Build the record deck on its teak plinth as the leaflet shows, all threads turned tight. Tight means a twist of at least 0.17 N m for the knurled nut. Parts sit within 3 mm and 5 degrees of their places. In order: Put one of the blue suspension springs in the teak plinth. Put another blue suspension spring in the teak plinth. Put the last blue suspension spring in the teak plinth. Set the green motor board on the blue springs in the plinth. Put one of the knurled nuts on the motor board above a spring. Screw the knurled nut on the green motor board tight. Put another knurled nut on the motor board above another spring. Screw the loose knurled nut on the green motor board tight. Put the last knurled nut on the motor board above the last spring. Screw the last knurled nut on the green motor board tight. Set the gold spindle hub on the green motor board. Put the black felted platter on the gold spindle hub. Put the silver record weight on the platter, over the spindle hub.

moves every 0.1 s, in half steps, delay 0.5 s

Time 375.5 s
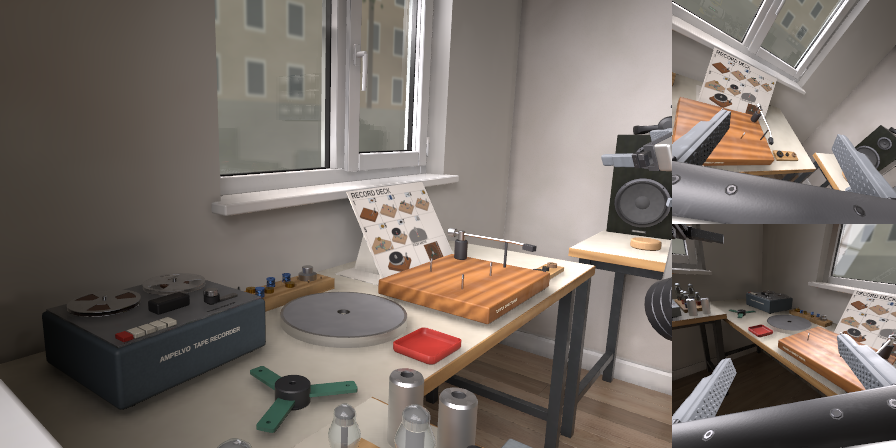C511 R704548533401507492490469594110e781612525 L641509487472507596588463529110e618557402

hold
R500496500 L500496500
R500482500e500482500 L500482500e500482500
R500466500e501466497 L500466500e500466500
R500452500e499454503 L502452499e499454503
R500446500e496450513 L500446500e497448508
R500452500e497454508 L500452500e498454505
R500458500e500458500 L500458500e500458500
R500460500e503460496 L500462500e501460497
R500460500e501460497 L500460500e501458497
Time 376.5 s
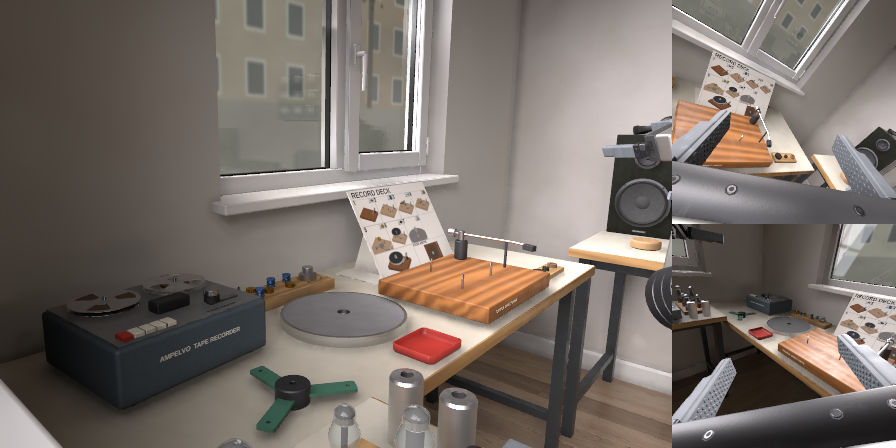C511 R704541533401507492490469594110e781605526 L641502487472507596588463529110e618551402

R500468500e502464490 L500466500e502464495
R500480500e504476485 L500480500e503476492
hold
hold
hold
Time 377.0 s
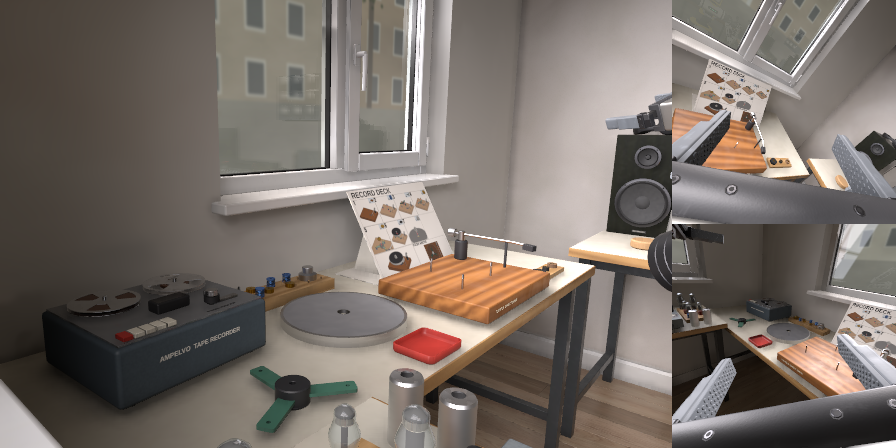C511 R704529533401507492490469594110e781593527 L641490487472507596588463529110e618539403

hold
R499496503498502496500 L496504502497500499500
R491482522487512482500 L478528509483494497500
R482466545476524465500 L457556517465490497500
R484462566465536453500 L437586521447486497500
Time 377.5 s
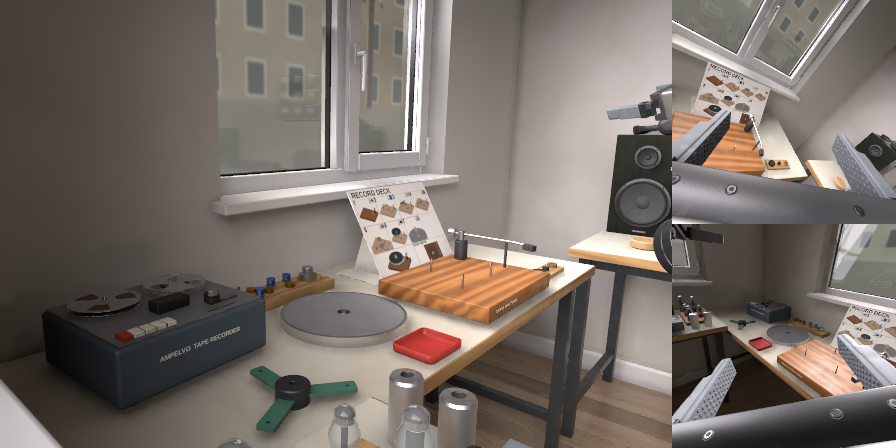C511 R704527533401507492490469594110e781590525 L641488487471507596588463529110e618536402

R495468579457544445500 L425610520433486496500
R508484583454550445500e505350587 L423620512426488495500
R521500581454554445500e539354563 L423622503428492494500
R533518580456556444500e549366540 L424618496433498491500
R542530580459556445500e542382521 L423614494439502490500
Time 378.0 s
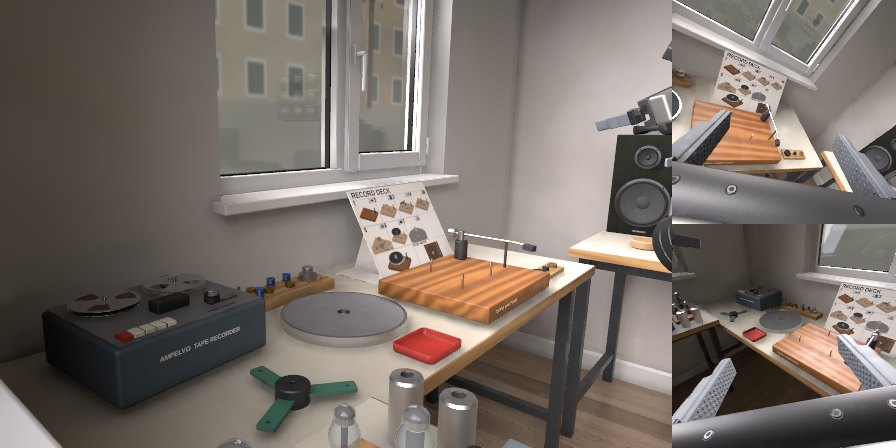C511 R702521541404529504500486599110e778574544 L632499490466529589585470543110e618534403

R550544582464558446500e540406509 L419608494450502489500
R556556590470560450500e530422503 L415600496462502488500
R560564597484558459500e534442496 L404588497479502490500e501508502
R558570603497552468500e537462493 L397574500495502494500e504516485
R555576605510540484500e546494490 L408552499506500499500e504516485
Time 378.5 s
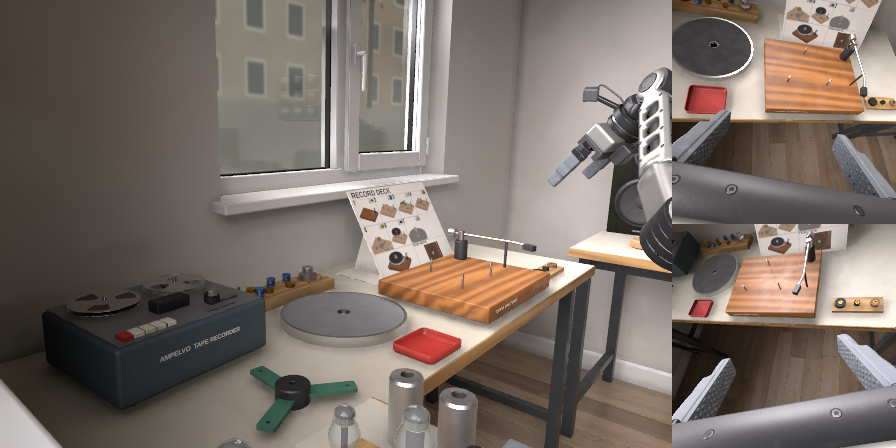C511 R709524565445581522553513584110e785537559 L610534491467581549582499557110e617535409

R549580603518526500500 L428530498511498504500e504512485
R546584600525514510500 L458510501e503510492
R539578595527508513500 L485500501e501502497
R530564577521506512500
R521546555518504509500
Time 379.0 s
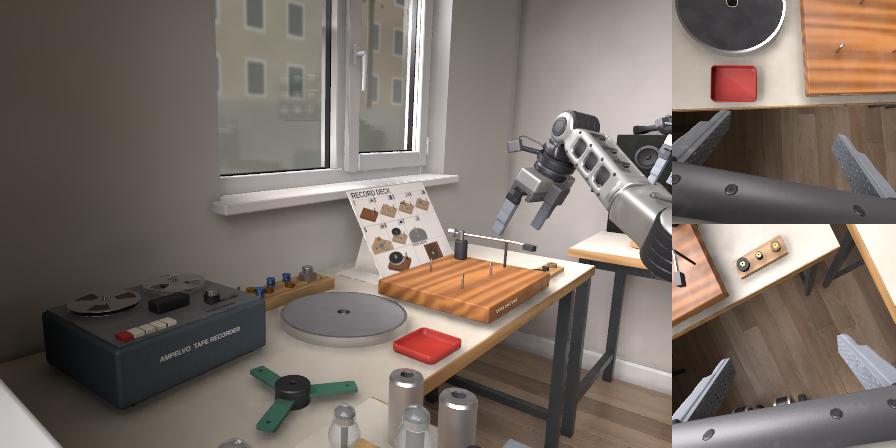C511 R723540589481593531586500551110e794524558 L587553490474588539583500556110e618539408

R510524529
R503508510
hold
hold
hold
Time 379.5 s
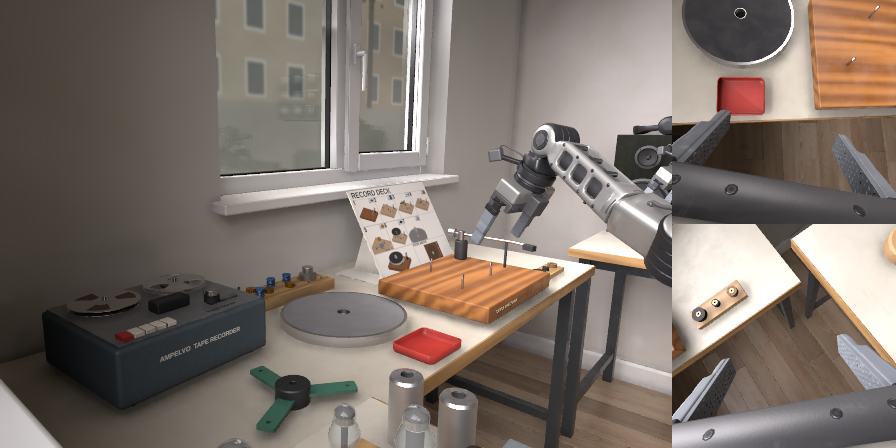C511 R733558611477584549591500542110e808532553 L582554490472587541583500556110e618540407

hold
B501500503
B506500511
B513500522
R496502500 L497502499 B520501534
B525501545
R496500500 B531501555
L499500498 B535502563
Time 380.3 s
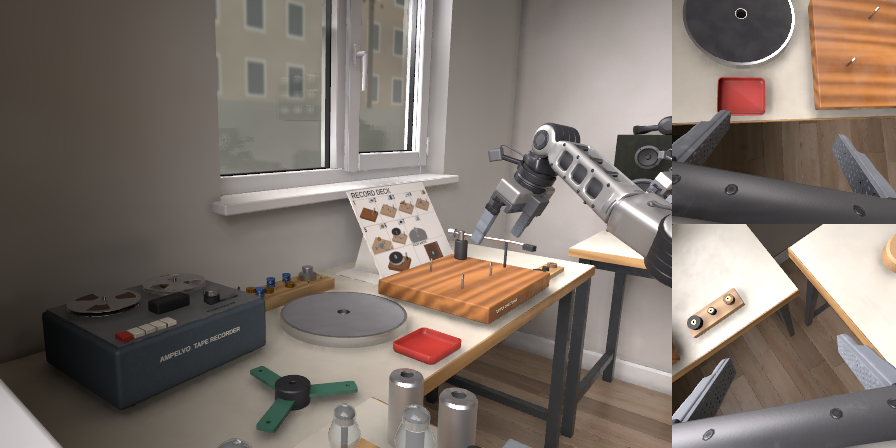C511 R732559612476583550590500543110e806532554 L582554490472587541582500557110e618540406

B539503570
R498500499 B542503575
B544503578
L500502500 B544503580
B544503579
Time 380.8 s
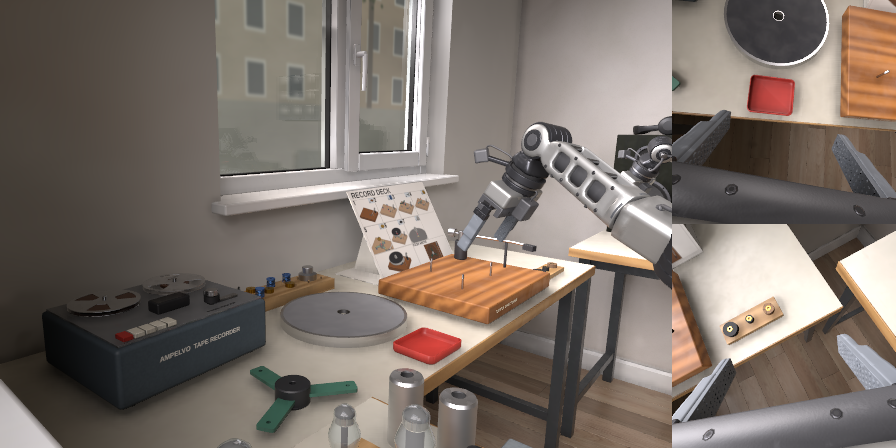C511 R690559618468583545581500559110e775532574 L565554470464587535571500571110e616540395

R500498498500498502500 B542503577
B540503572
B537503566
B533502558
R502500500 L500500502 B527501549
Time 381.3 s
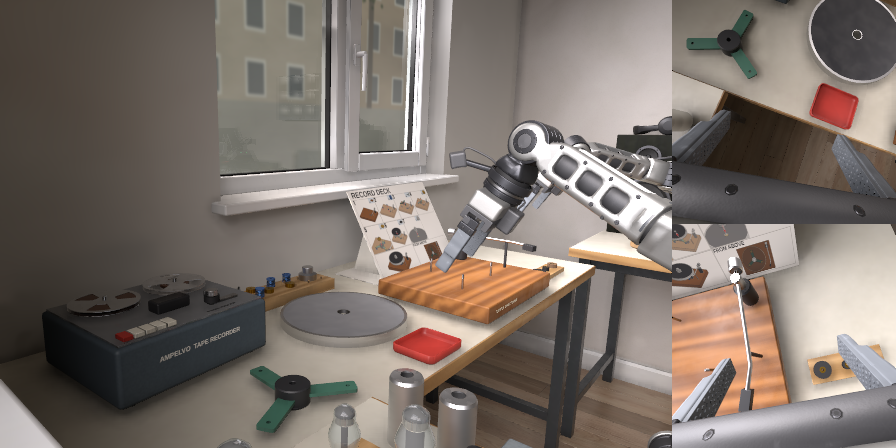C511 R631559613457583535563500577110e718532594 L548554437457587525550500587110e618540376

R503498503500502500500 B521501539
B515501528
L500498500 B509500517
R503500503 L499498504 B504500504
R503500503 B505500491
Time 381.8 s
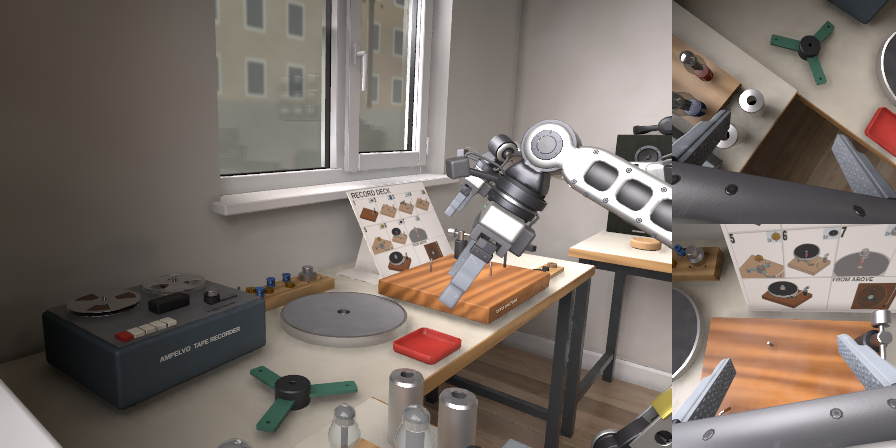C511 R578559594449583523542500591110e670532597 L540555404452587514527500596110e622540362

B511500479
B518499468
R499502502 L498502501 B525499457
B531498447
R502502502 L498500502 B536498438
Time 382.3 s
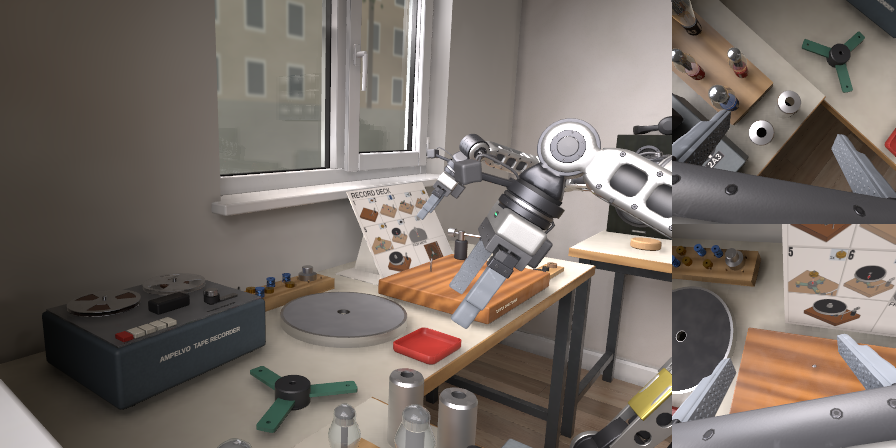C511 R565559588448583521537500593110e660532597 L539554396451586511521500598110e622540360

L497502504 B539498431
B542497426
R502500500 B544497423
B544497421
B544497421
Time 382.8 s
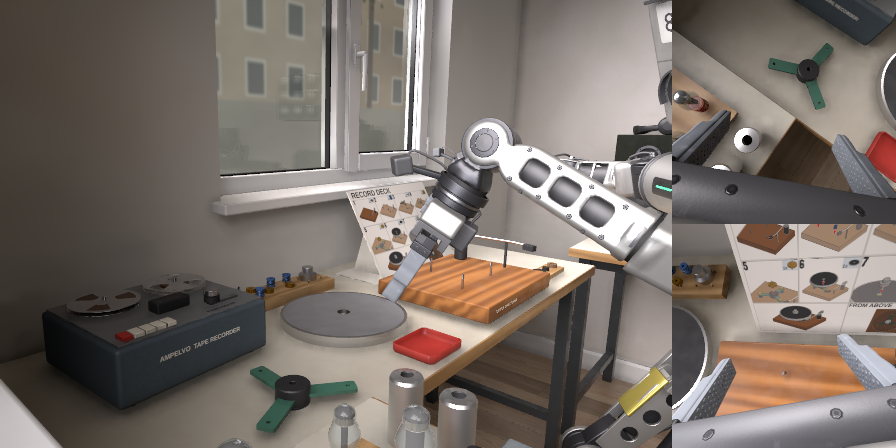C511 R571559607451583528550500587110e668532603 L518554420453587518535500594110e591540376

L502498500 B543496423
B541497427
B538497433
R500498500 B533498440
B528499449
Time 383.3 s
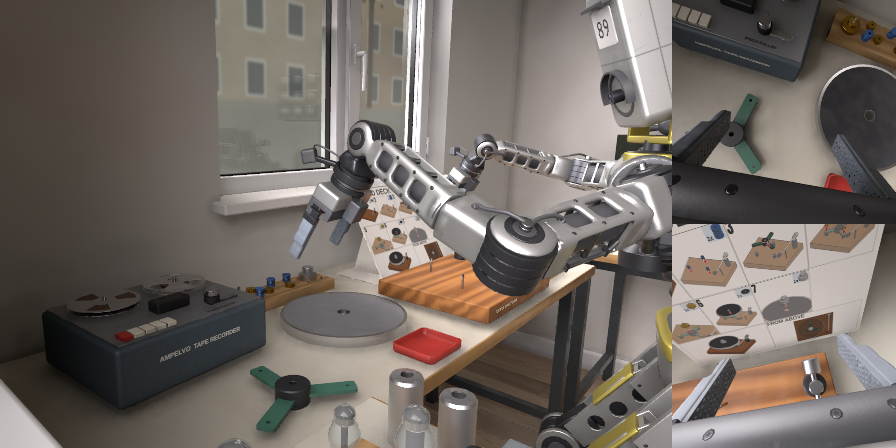C511 R593559641461583540572500570110e685532609 L489555477460587530560500580110e546540414

L501498497 B522499460
R497498499 B517499471
L498500496 B510500483
R497500499 L498500496
hold
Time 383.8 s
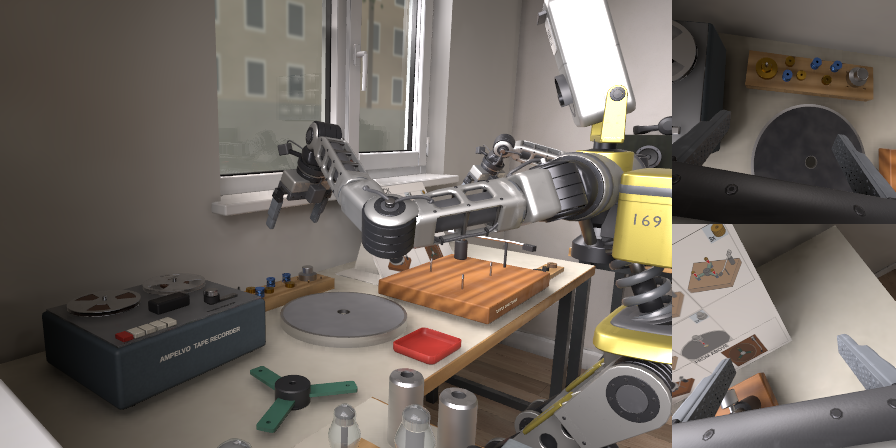C511 R619559665472583548587500550110e700532611 L477554532469587539578500563110e518540454

hold
hold
hold
hold
L501526502
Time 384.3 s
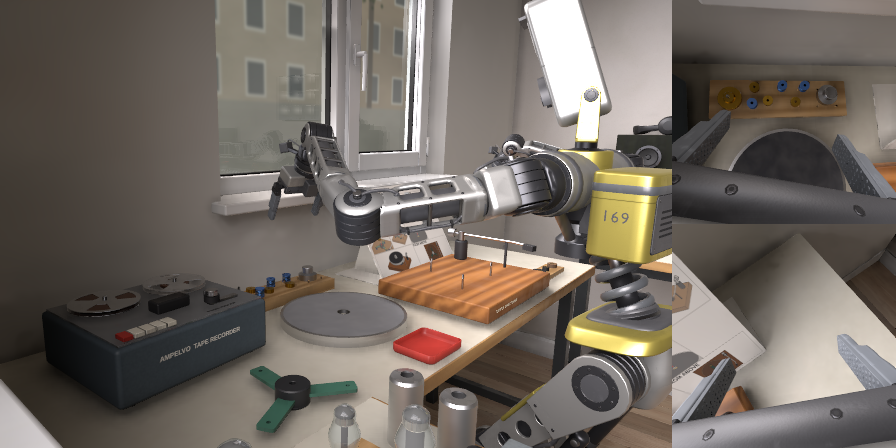C511 R627559670476583550590500543110e703532611 L476554548472587541582500557110e513540464

L502552504
L502562504
L504552504500502500500
L504530503
L501510502
hold
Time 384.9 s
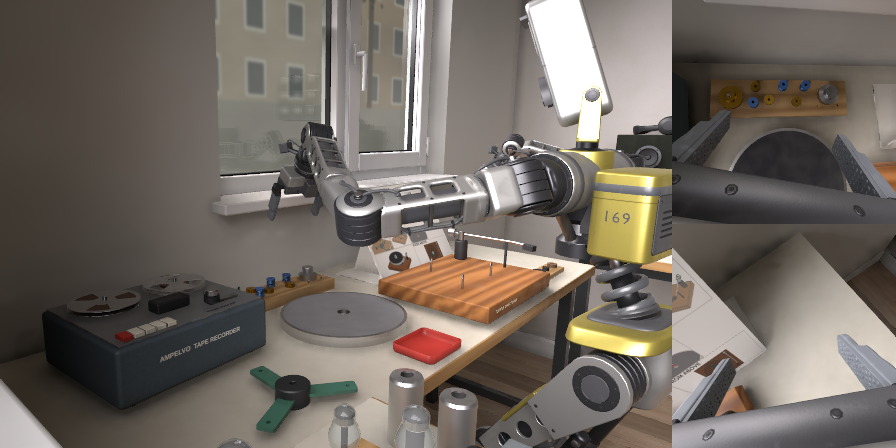C511 R627559670476583550590500543110e703532611 L476558548472587541582500557110e513542463

hold
L485520519501486502460
L467542541501472502460
L452562562502460504460
L443568570504450507460
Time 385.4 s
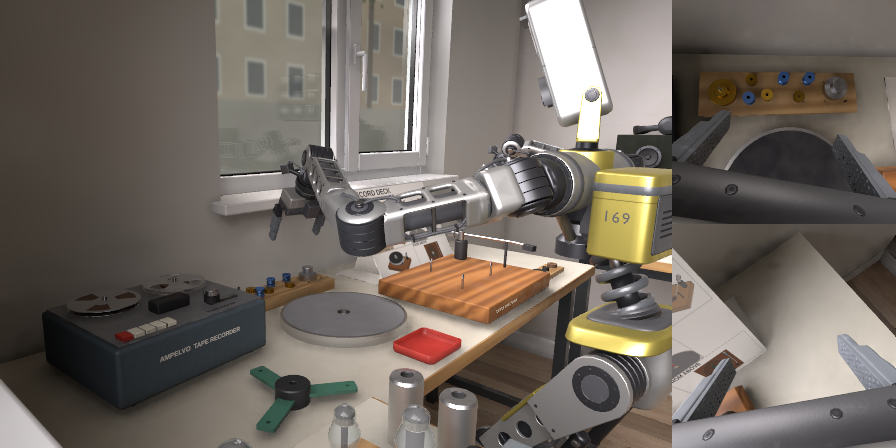C511 R627559670476583550590500543110e703532611 L477567549472587541583500556110e514544462

L441572574507448510465
L443572570508450512500
L459564552507464510500
L476550532505478506500
L488526512
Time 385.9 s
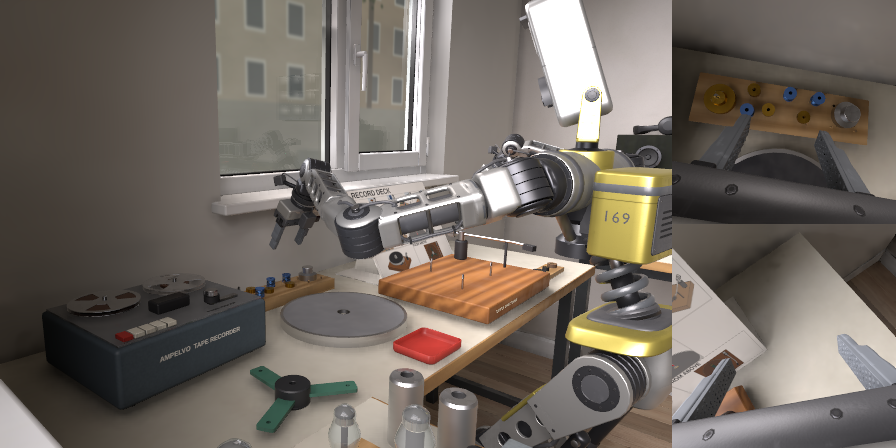C511 R627559670476583550590500543110e703532611 L468578560460585533564501577042e515549476

hold
L500500500
hold
L500504500
L498524501
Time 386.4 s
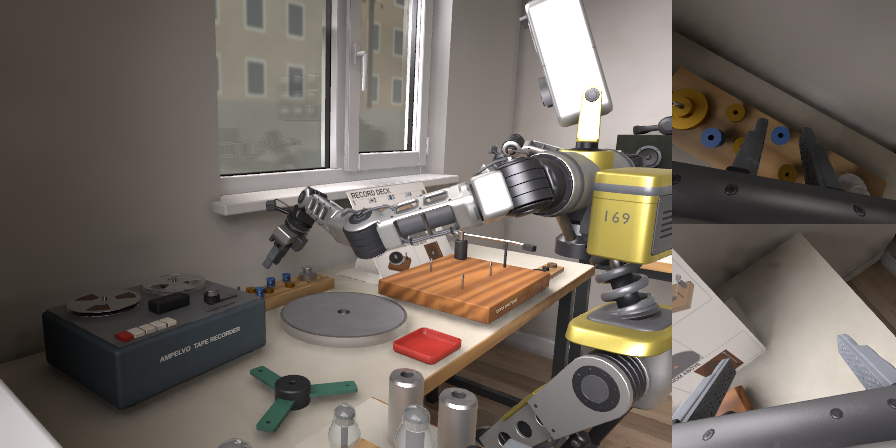C511 R627559670476583550590500543110e703532611 L458593572447581524541500591035e519554494

L498546501
L498554501
L500548500
L500528500
hold
hold
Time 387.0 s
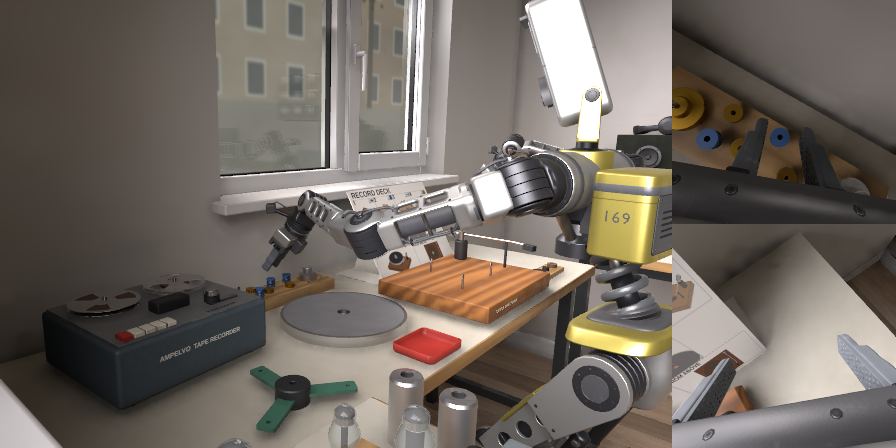C511 R627559670476583550590500543110e703532611 L458596572446581524541500591035e520555494

L500500500500498500479
hold
L500500500500500500500
hold
hold
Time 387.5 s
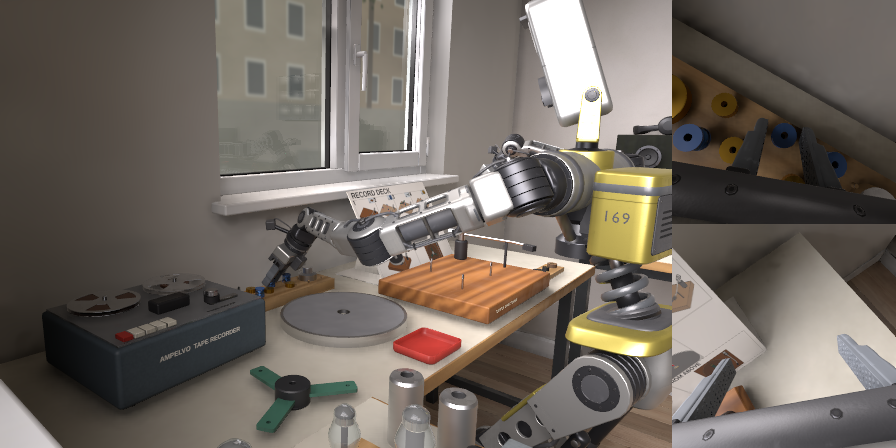C511 R627559670476583550590500543110e703532611 L458604572446581524541500591035e521557495

hold
L504470500500502500500
L517440503499506498500
L550422506498516496500
L583426510496526496500
L607444514495532494500
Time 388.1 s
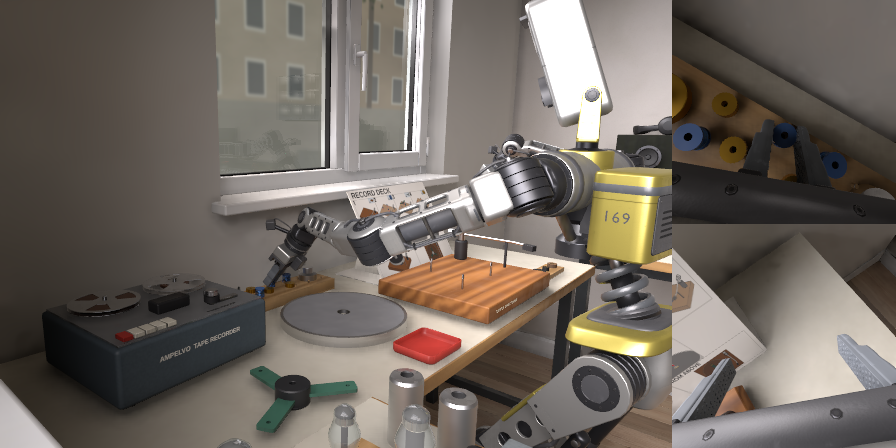C511 R627559670476583550590500543110e703532611 L458605572446581524540500592023e521557495

L622466518495534494500
L630486518495534494500
L633498517496534496500
L633504517498534496500
L633504517500534496500
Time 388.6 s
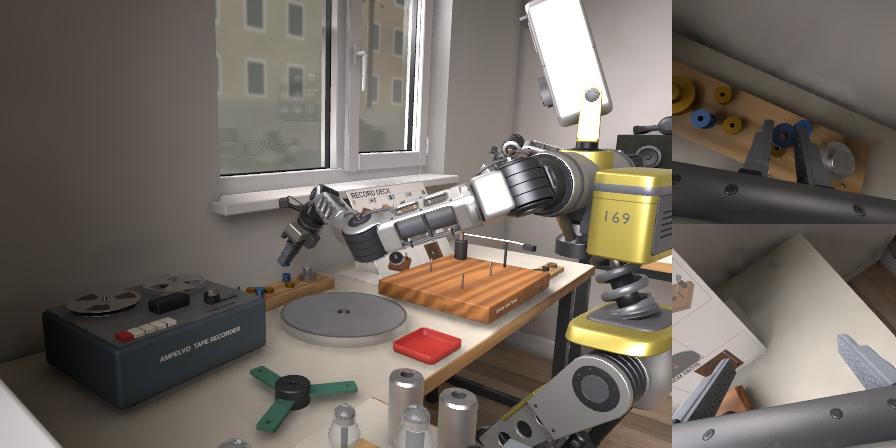C511 R627559670476583550590500543110e703532611 L474587574453583530555501583023e518554488

L633502517500534496500
L633502517501534497500
L633500517502534499500
L631502518503534501500
L631500518504534500500
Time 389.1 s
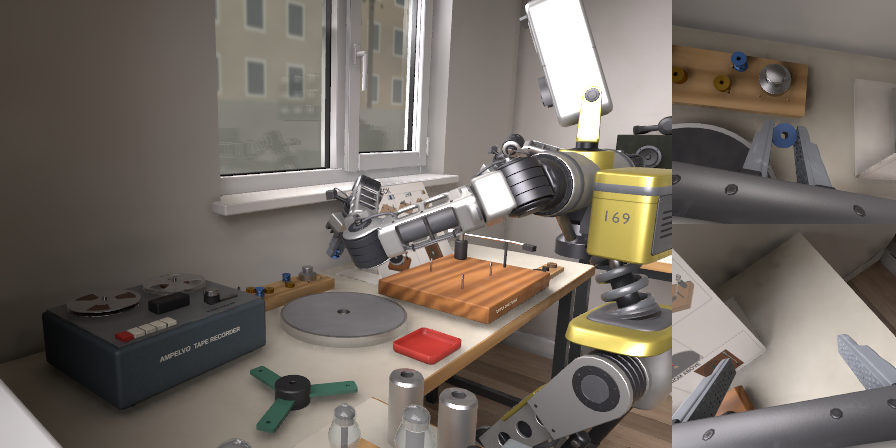C511 R627559670476583550590500543110e703532611 L512586579468585542580500560023e519557486

L631500518505532502500
L629500517505532502500
L621500514506530504500
L592506510505524502500
L562512507504516500500
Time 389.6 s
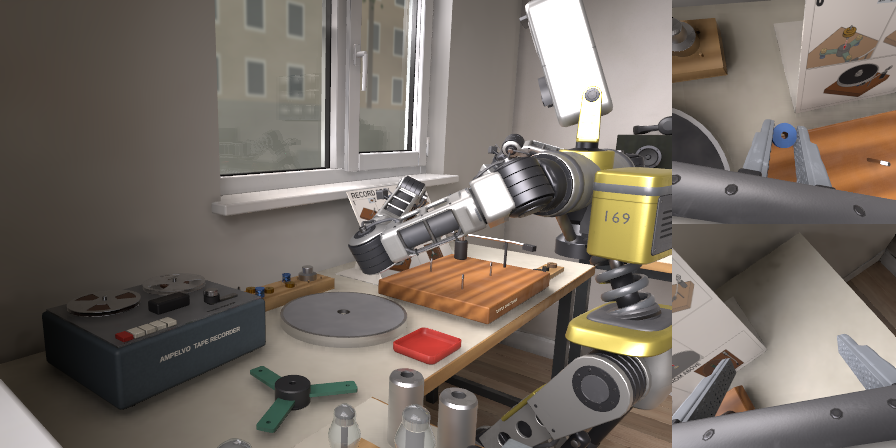C511 R627559670476583550590500543110e703532611 L544586583481584551593499535023e523562493

L529510505
hold
L500500500
hold
L499500503
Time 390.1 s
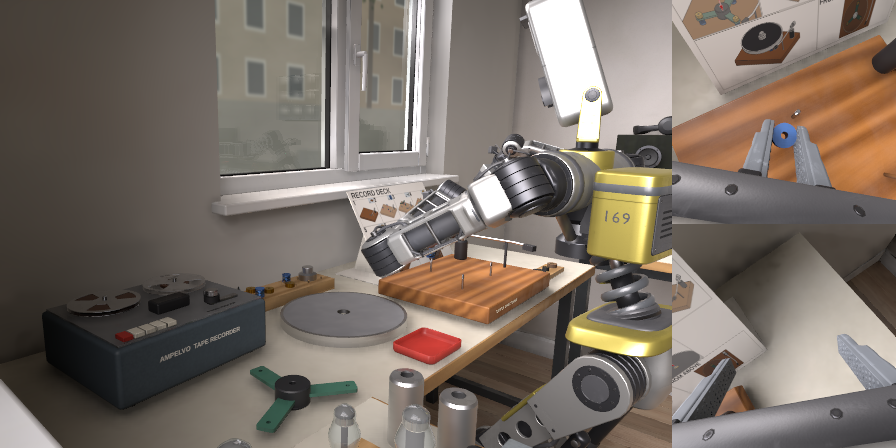C511 R627559670476583550590500543110e702532611 L572587586493581558599500512023e530566503

L497502521
L494504541
L494506543
L494506534
L498508519
L498514505
L500522500
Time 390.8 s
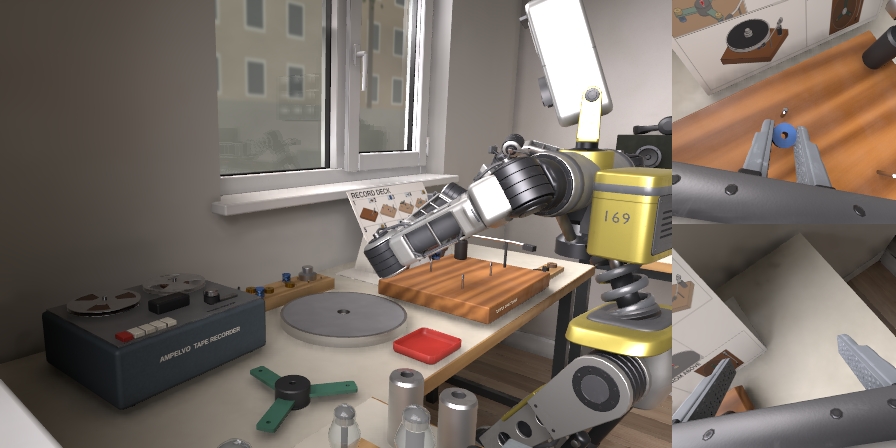C511 R627559670476583550590500543110e703532611 L572588589493581558599500512023e531566506

L500530500
L500536500
L499538498
L499528498
L500520500
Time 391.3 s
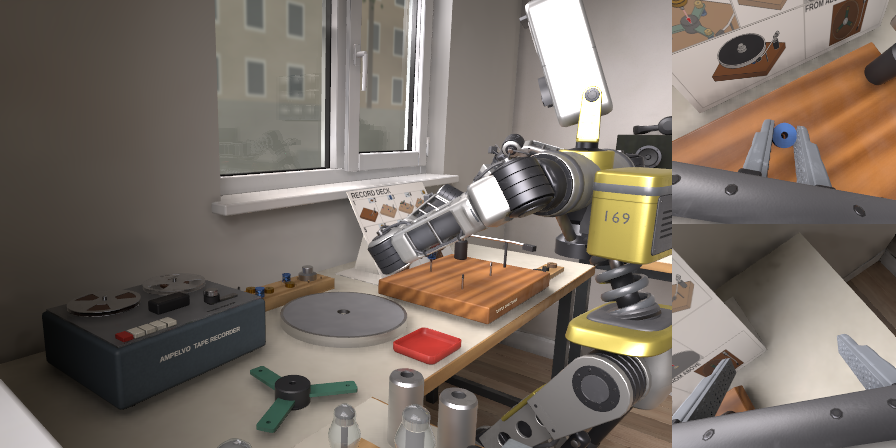C511 R627559670476583550590500543110e703532611 L571591595493581558599500512023e533567508

hold
L500504500
hold
hold
L500502500500500500512
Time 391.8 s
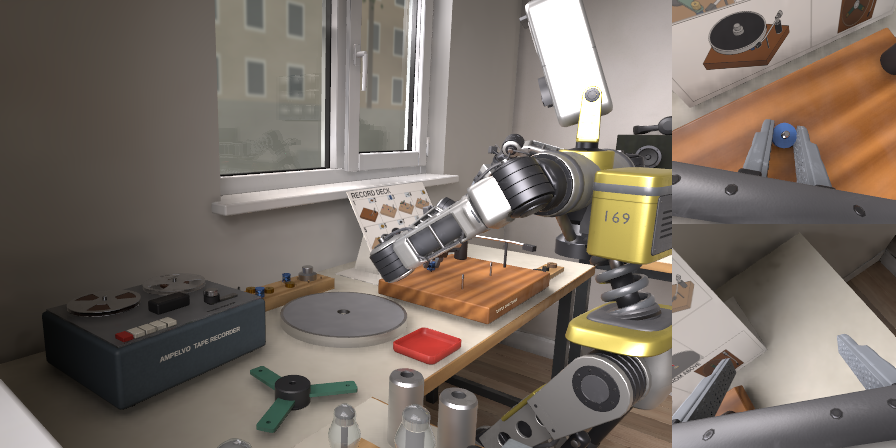C511 R627559670476583550590500543110e703532611 L571599595493581558599500512023e534570505

hold
hold
hold
L500484500
L501456497
L503438474500498500500
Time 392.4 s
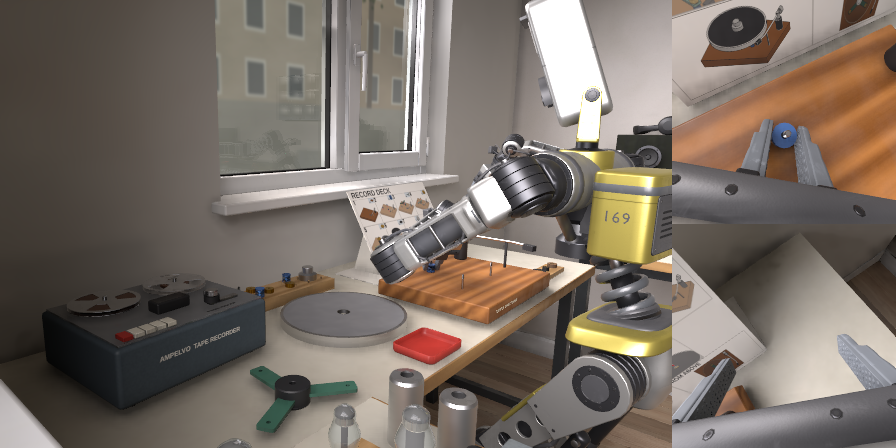C511 R627559670476583550590500543110e703532611 L571600595493581558599500512035e534570505

L504440436500492500500
L476454420500488500500
L434470434500486500500
L399486458498484501500
L383496475498484501500
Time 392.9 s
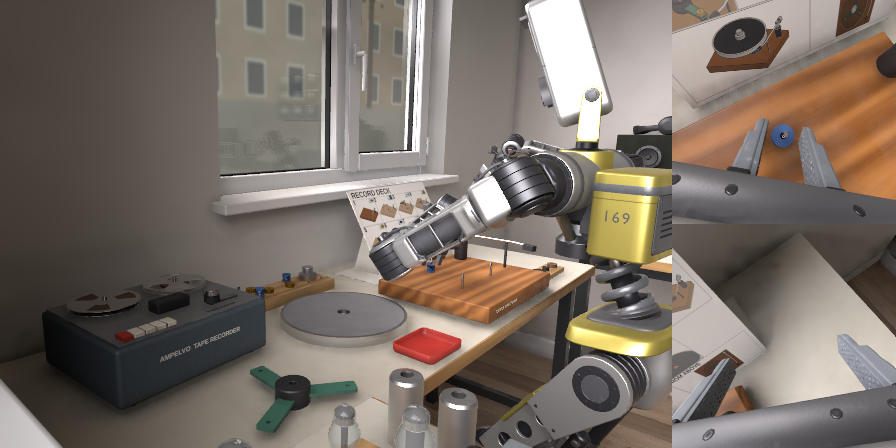C511 R627559670476583550590500543110e703532611 L571592593493581558599500513035e533568506

L377500485500486500500
L375500491501488502500
L375500491501488502500
L375500491503486501500
L376500488503486501500
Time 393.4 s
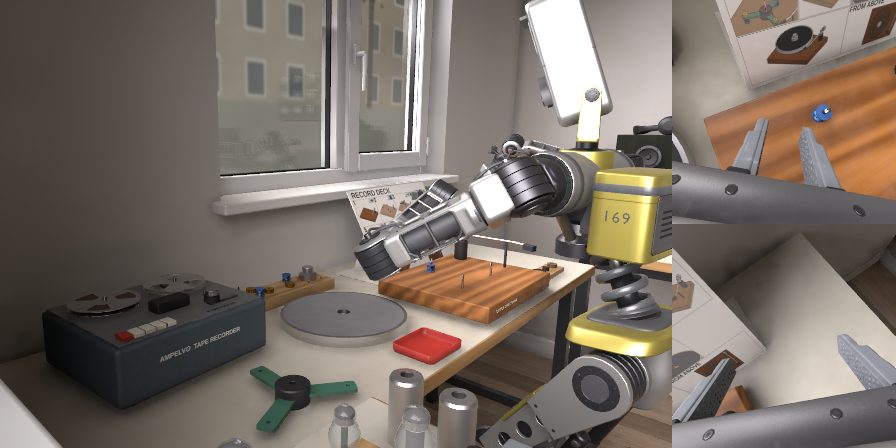C511 R627559670476583550590500543110e703532611 L553585578485581557597500525035e523564490

L377500490501486502500
L377498490501486502500
L375498491503486501500
L376500492503488501500
L376502497503488501500
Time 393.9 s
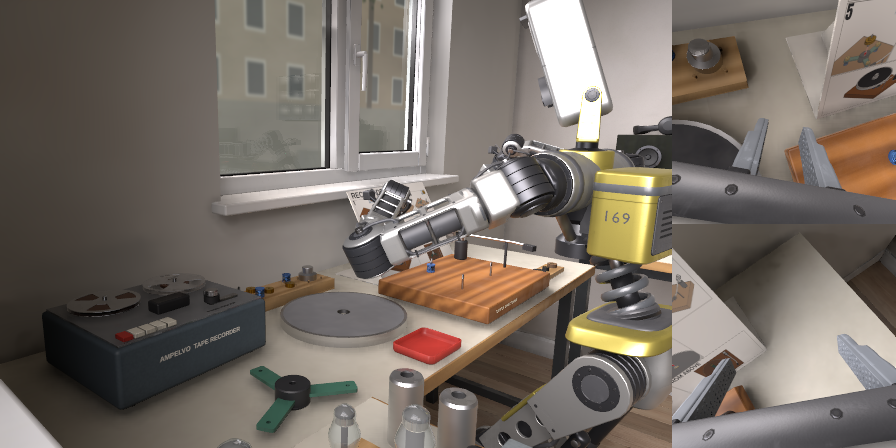C511 R627559670476583550590500543110e703532611 L520585576478580556593500537035e518558476

L385510512504486503500
L398522537504486503500
L421532548503488501500
L452538539
L478530522501496502500
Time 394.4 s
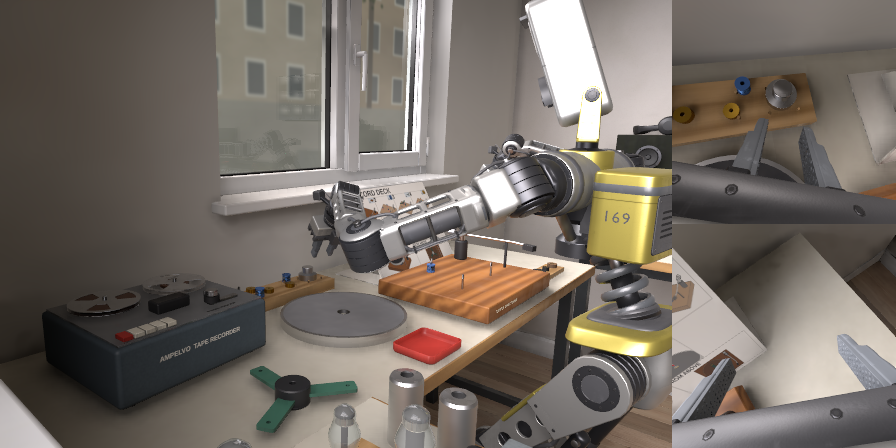C511 R627559670476583550590500543110e703532611 L486585574471579554588500547035e516554474

L494516510
hold
hold
hold
hold
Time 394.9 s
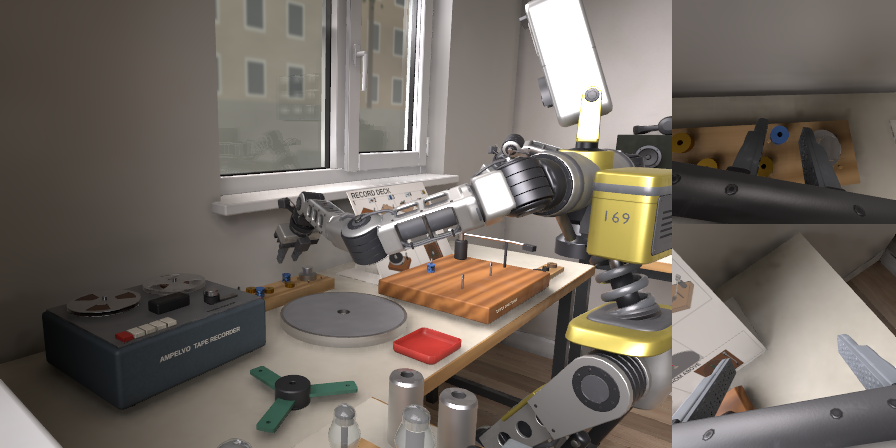C511 R627559670476583550590500543110e703532611 L468593582466578553584499555035e518555488

L500524500
L499546503
L499556503
L501546502
L502528499
L500508500
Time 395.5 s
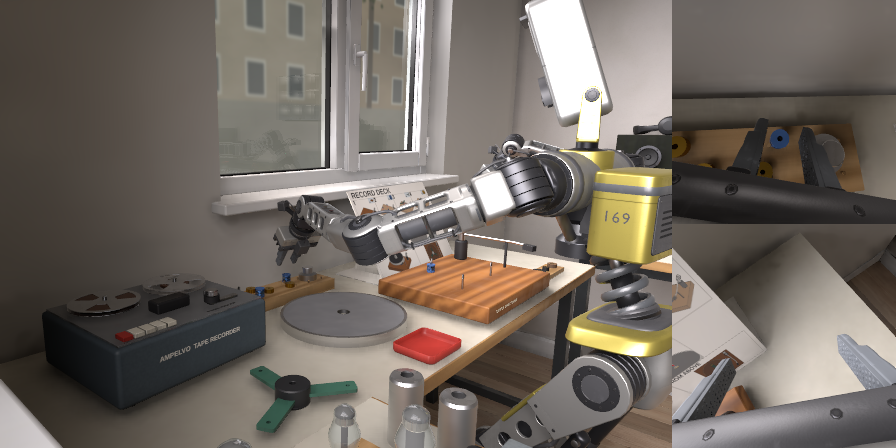C511 R627559670476583550590500543110e703532611 L468593582465577553584500555035e519556489

hold
L500500500500500500479
hold
hold
hold
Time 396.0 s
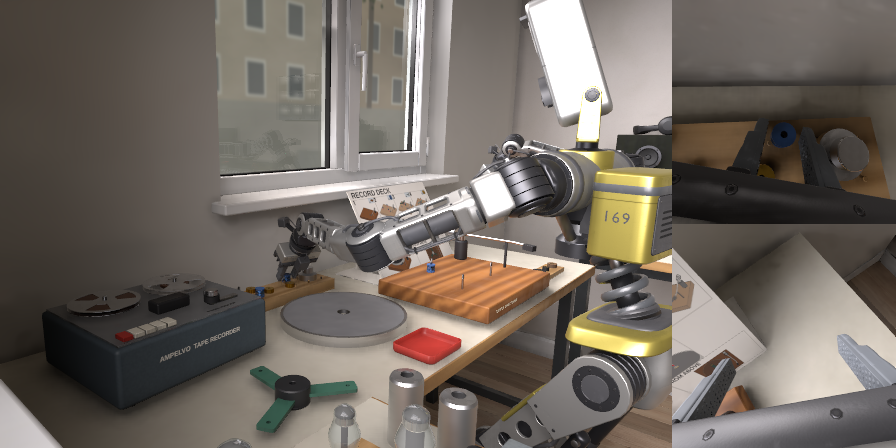C511 R627559670476583550590500543110e703532611 L468604583466578553584500555035e521559490

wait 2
L504470500500502500500
L515438499498504501500
L545414500497510499500
L578412499496516497500
L601422497496520497500
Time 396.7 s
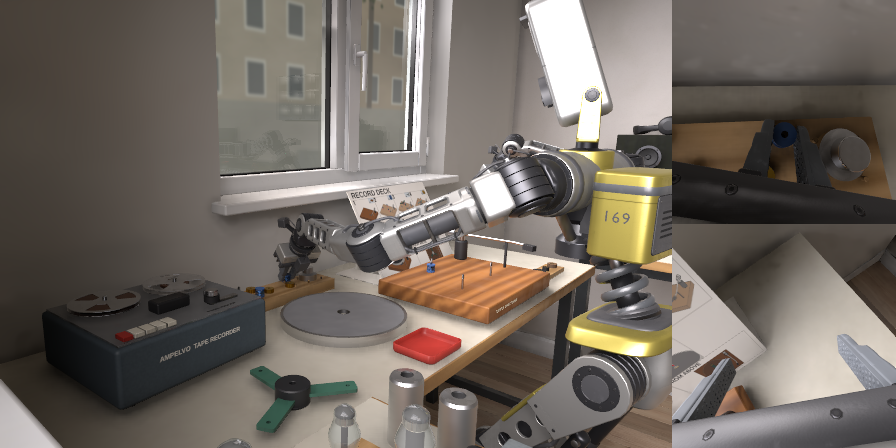C511 R627559670476583550590500543110e703532611 L468604583466578553584500555022e521559490

L615440497495522498500
L626466498495522498500
L633486499496522497500
L637500497498522496500
L637502497499522498500
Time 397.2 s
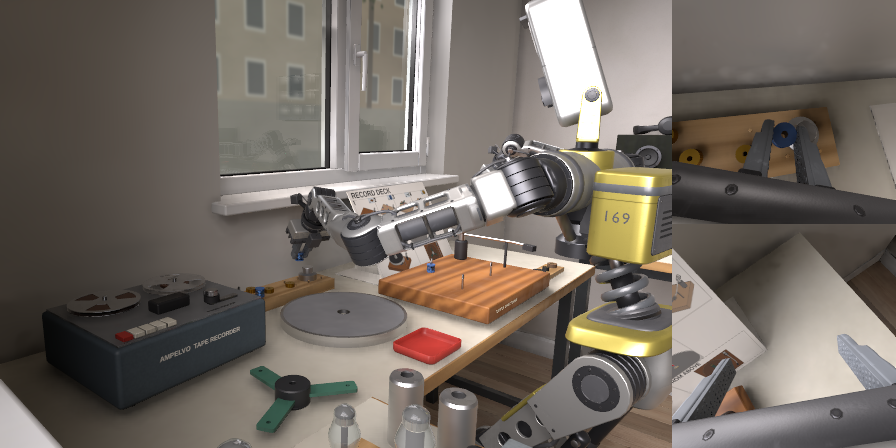C511 R627559670476583550590500543110e703532611 L483585582472579555589500546022e517554484

L637504497497522499500
L635502498499522498500
L635502498499522498500
L635502498499520498500
L635500498501520497500e518514545
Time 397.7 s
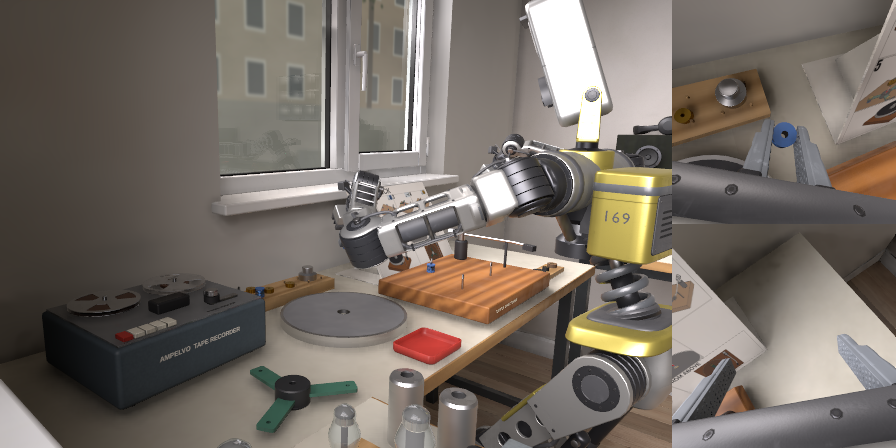C511 R627559670476583550590500543110e703532611 L517580581483580557596501527022e517556481

L634500496502522499500
L632500497502522499500
L635500498502520499500
L635502498502520499500
L632506497504522500500
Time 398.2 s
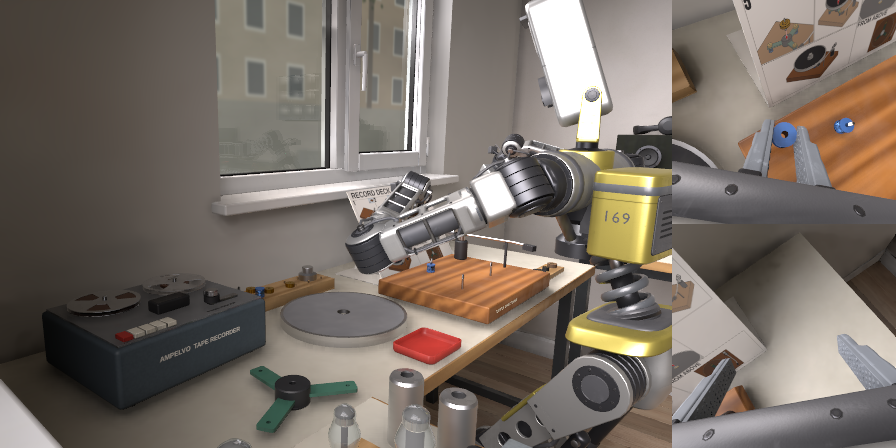C511 R627559670476583550590500543110e702532611 L553580581495581559600500509022e521560490

L628516497504522500500
L621526496504520498500
L592532497502514499500
L559530498502510499500
L529518499
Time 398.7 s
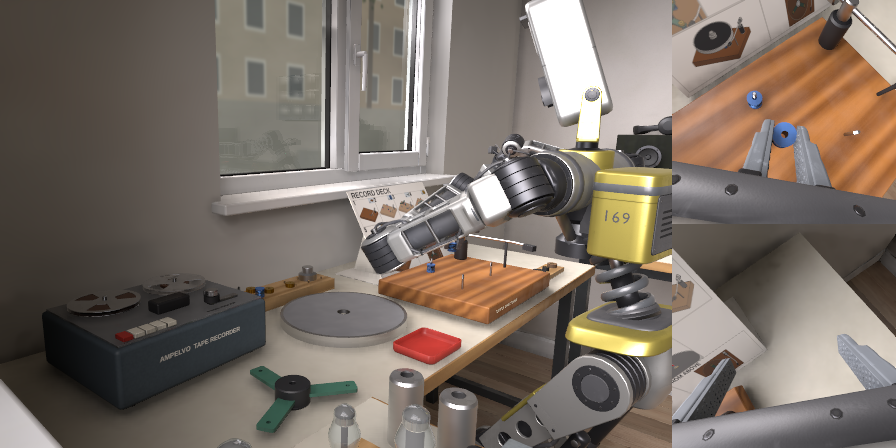C511 R627559670476583550590500543110e703532611 L589581580506579561599500489022e532566507

hold
hold
L498500501
L499502503
L503502519
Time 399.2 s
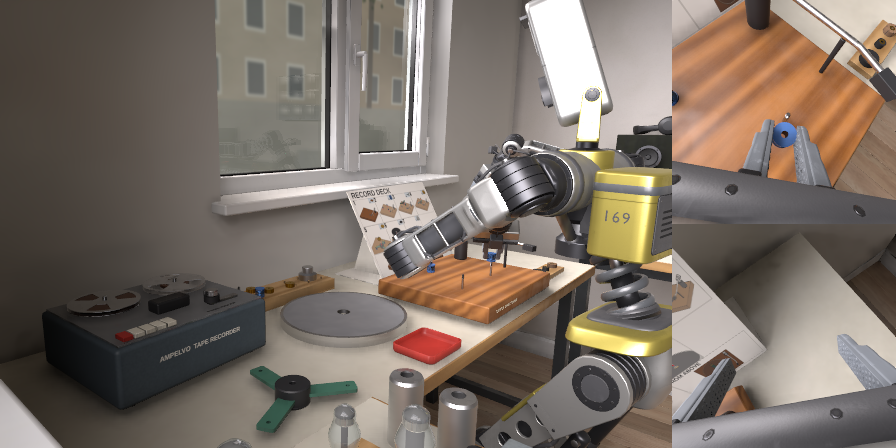C511 R627559670476583550590500543110e703532611 L610587579514578561597500478022e543571515

L507502532
L508504534
L505506529
L502510517
L501514506
L502522499
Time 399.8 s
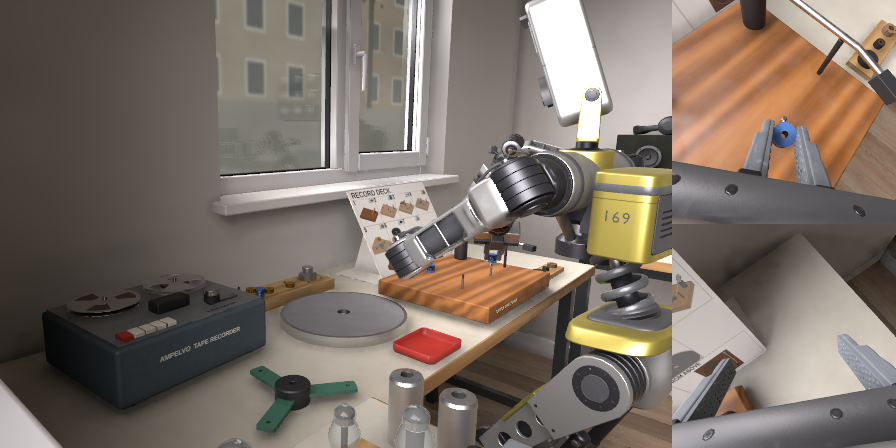C511 R627559670476583550590500543110e703532611 L611588583514578561597500478022e544570517

L499530498
L500536500
L499538498
L500530500
L500520500
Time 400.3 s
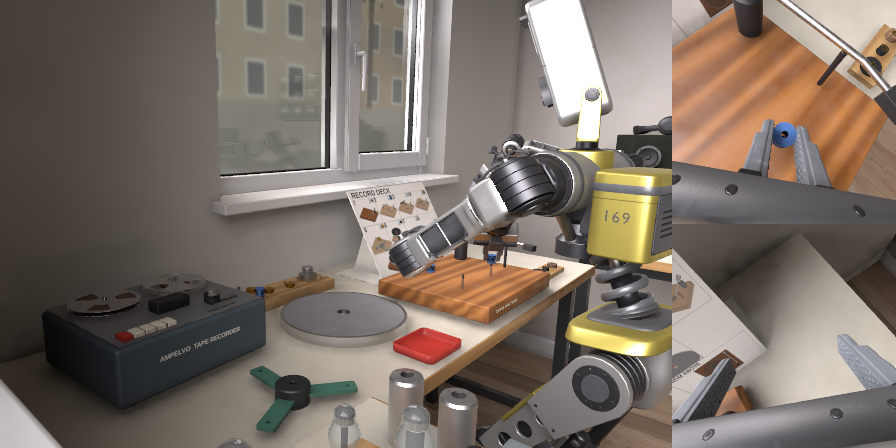C511 R627559670476583550590500543110e703532611 L612592587514578561597500478022e545571518

L500510500
hold
hold
L499502498498500501513
hold
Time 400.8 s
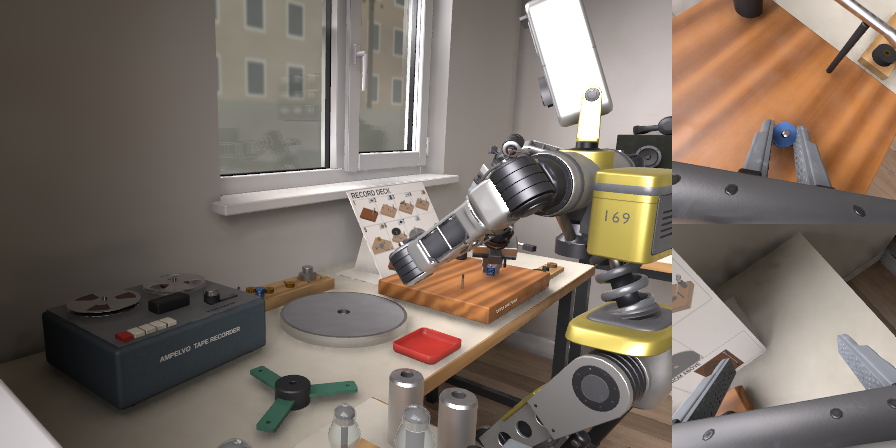C511 R627559670476583550590500543110e703532611 L612599587514578561597500478022e546574514

hold
L501500502
L500484500
L498456496500498500500
L491438473496490496500
